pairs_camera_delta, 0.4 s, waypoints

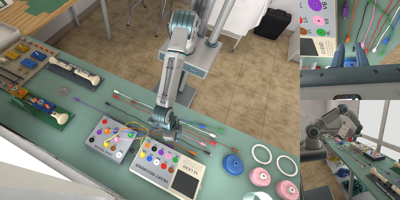R 130 180 837, 35 56 75, 26 -83 50, 22. Base. Camera 958, 5 -51 -86

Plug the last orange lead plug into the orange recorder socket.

position x=+37 y=+16 z=+42 rotation rx=-9.4 ry=+25.6 rz=+4.4 | base forward=+0 left=+0 turn_left=+0.0
